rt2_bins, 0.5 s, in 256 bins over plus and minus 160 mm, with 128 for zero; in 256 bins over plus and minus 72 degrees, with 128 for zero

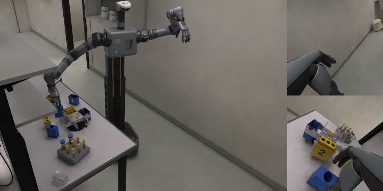R 280 -650 133, 0 0 -100, 100 5 0, 64, tips 17 6 124, 27 87 125, 6 87 125, -13 41 67. L 504 336 659, 0 0 -100, -100 0 0, 96, tips 17 13 122, 29 -106 123, 6 -107 125, -18 -107 121. Base. Camera 1995 -778 1238, -75 41 -53, 44 89 6

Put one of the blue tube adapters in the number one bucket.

0 128 129 102 129 129 127 162 128 141 128 127 116 128 128 116 128 128 128 128 128 128 128 128 128 128 0 128 128 128 128 128 128 128 128 128 128 128 128 128 128 128
